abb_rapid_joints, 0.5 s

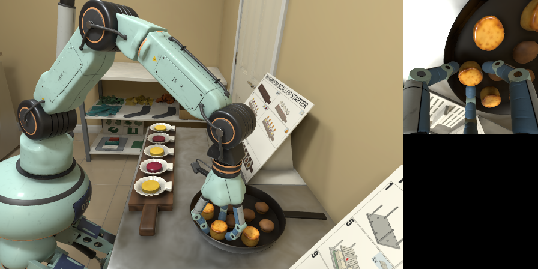R joints 31 29 83 7 59 -47, 463 -286 29, 0 0 -100, 98 22 0, 44, tips 0 -30 147, 26 15 147, -26 15 147. Torso joints 172. Base. Camera 385 -740 466, 5 91 -42, 100 -2 7
MoveAbsJ [31.4,28.9,82.8,6.6,59.0,-46.8], vmax, fine, tool0;
g_MoveTo 44.1;
Set_thumb [0.0,-30.0,146.6];
Set_index [25.9,15.0,146.6];
Set_middle [-26.2,15.0,146.8];
Set_torso [171.7];
Set_base [0.0,0.0,0.0];

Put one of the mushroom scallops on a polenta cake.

MoveAbsJ [31.4,28.9,83.0,6.6,58.9,-46.9], vmax, fine, tool0;
g_MoveTo 32.8;
Set_thumb [0.0,-24.0,145.6];
Set_index [18.3,10.6,144.7];
Set_middle [-18.5,10.6,145.0];
Set_base [-0.3,0.2,0.0];
